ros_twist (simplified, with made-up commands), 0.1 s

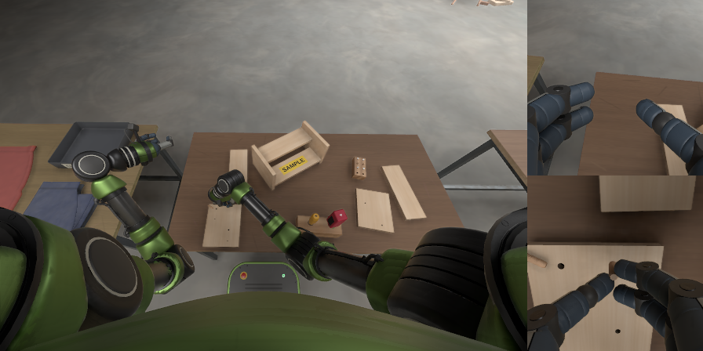R 424 172 79, 7 -7 -100, 11 -99 7, 0, tips 0 -9 146, 12 8 147, -12 5 146. L 552 370 379, 86 0 -51, 0 -100 0, 35, tips 0 27 146, 12 -26 147, -12 -26 147. Base. Head 0 60. Camera 100 2 909, 50 0 -87, 0 -100 0

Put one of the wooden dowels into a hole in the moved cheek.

right_twist: {linear: {x: -0.016, y: 0.114, z: -0.035}, angular: {x: -0.02, y: -0.03, z: 0.18}}
right_gripper: {position: 0.001}
right_thumb: {thumb_x: 0.000, thumb_y: 0.000, thumb_z: 0.000}
right_index: {index_x: 0.000, index_y: 0.000, index_z: 0.000}
right_middle: {middle_x: 0.000, middle_y: 0.000, middle_z: 0.000}
left_twist: {linear: {x: 0.000, y: 0.000, z: 0.000}, angular: {x: 0.00, y: 0.00, z: 0.00}}
left_gripper: {position: 0.036}
left_thumb: {thumb_x: 0.000, thumb_y: 0.000, thumb_z: 0.000}
left_index: {index_x: 0.000, index_y: 0.000, index_z: 0.000}
left_middle: {middle_x: 0.000, middle_y: 0.000, middle_z: 0.000}
cmd_vel: {linear: {x: 0.000, y: 0.000}, angular: {z: 0.00}}
head: {pan: 0.00, tilt: 0.00}
